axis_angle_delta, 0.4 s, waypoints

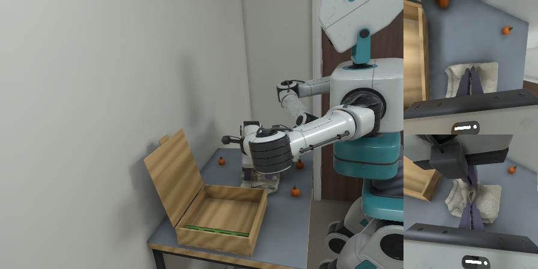R 353 132 49, 56 1 -83, 27 -95 17, 4. L 432 157 44, 27 -36 -89, 30 -85 43, 6. Base. Camera 15 1082 609, 51 -79 -34, -86 -49 -14

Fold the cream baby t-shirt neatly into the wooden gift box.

right position: 0.6 -2.0 0.0; rotation: -0.12 -0.02 -0.99 3.7; gripper: 0.2
left position: 0.8 -2.4 0.0; rotation: -0.12 0.00 -0.99 3.4; gripper: 0.7
base: 0.0 0.0 3.6
